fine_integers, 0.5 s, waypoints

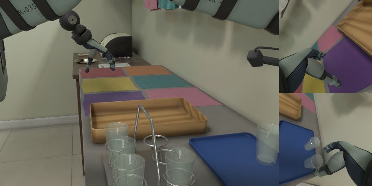R 631 -408 147, -1 0 -100, 84 55 0, 66, tips 12 0 104, 20 78 105, 5 79 105, -8 34 55. L 433 237 138, 0 0 -100, -100 0 0, 81, tips 13 10 103, 18 -89 104, 3 -89 105, -11 -90 102. Base. Camera 175 -711 342, 39 87 -29, 91 -40 0
63113,-40780,14742,-14907,-27576,29,6592,1225,-27,10441,2039,7796,10535,526,7853,10523,-826,3403,5505,43322,23678,13772,22212,-22209,-34,8060,1259,1028,10332,1775,-8899,10427,338,-8949,10526,-1057,-9013,10209,0,0,0

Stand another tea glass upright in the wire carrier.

65424,-41532,11790,-16908,-26452,101,6614,1234,3,10439,2036,7742,10533,523,7873,10523,-825,3403,5515,43303,23660,13784,22213,-22211,-16,8060,1259,1028,10332,1776,-8899,10427,338,-8949,10526,-1057,-9013,10209,-5,7,1
